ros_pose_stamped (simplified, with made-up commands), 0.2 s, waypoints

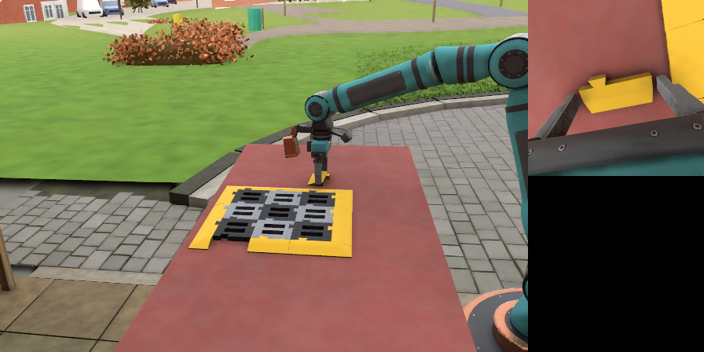R 724 -195 823, 0 0 -100, -1 100 0, 110. Base. Camera 468 1278 1407, 27 -89 -37, -96 -28 -4
pose: {position: {x: 0.7241, y: -0.1949, z: 0.8231}, orientation: {x: 0.004, y: -1.000, z: 0.002, w: 0.001}}
gripper: {position: 0.1100}
base: {forward: 0.0000, left: 0.0000, turn_left: 0.000}

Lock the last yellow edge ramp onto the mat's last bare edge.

pose: {position: {x: 0.7240, y: -0.1948, z: 0.8231}, orientation: {x: 0.004, y: -1.000, z: 0.002, w: 0.001}}
gripper: {position: 0.0880}
base: {forward: -0.0004, left: 0.0003, turn_left: 0.000}
